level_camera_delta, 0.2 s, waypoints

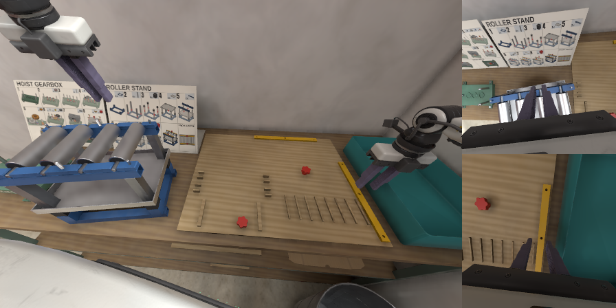R 470 452 299, 0 100 -1, 99 0 -13, 37. L -347 184 403, -7 96 29, 100 7 4, 16. Base. Head 15 45. Camera 529, 0 71 70, 100 0 0

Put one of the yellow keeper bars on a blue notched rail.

R507511499500495499500 L500500500 B500500500
